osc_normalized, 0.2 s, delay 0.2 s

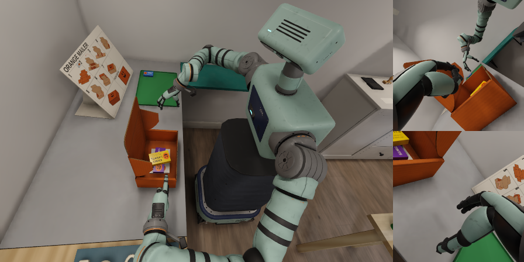R 452 -198 856, -6 -1 -100, 98 19 -6, 73, tips 13 -4 105, 18 82 106, 3 82 105. L 467 238 882, 0 -65 -76, 0 76 -65, 0, tips 27 -66 79, 24 -92 102, 5 -33 53. Base. Camera 454 449 1486, -16 -61 -78, -99 7 14

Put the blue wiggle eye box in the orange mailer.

[0.102, -0.275, -0.023, 0.001, -0.010, -0.030, -0.81, 0.000, 0.000, 0.000, 0.000, 0.000, 0.000, 0.000, 0.000, 0.000, 0.000, 0.000, 0.000, 0.000, 0.000, 0.000, 1.00, 0.000, 0.000, 0.000, 0.000, 0.000, 0.000, 0.000, 0.000, 0.000, 0.000, 0.000, 0.000]
